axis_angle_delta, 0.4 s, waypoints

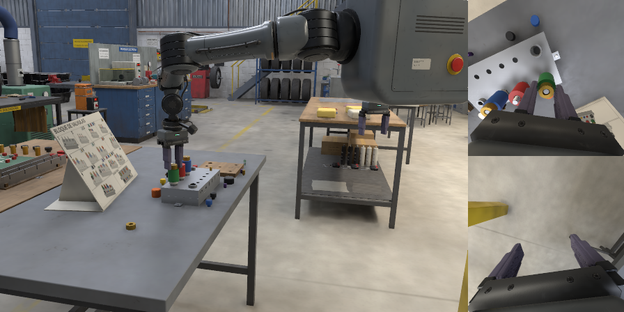R 518 -289 205, 0 0 -100, 0 100 0, 94. L 471 524 127, 0 0 -100, -46 89 0, 35. Base. Camera -891 730 485, 93 -29 -23, -29 -96 2

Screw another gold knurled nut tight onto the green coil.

right position: 0.0 0.0 0.0
left position: 0.0 0.0 0.0; rotation: 0.00 0.00 -1.00 8.1; gripper: 1.6
base: 0.0 0.0 0.0
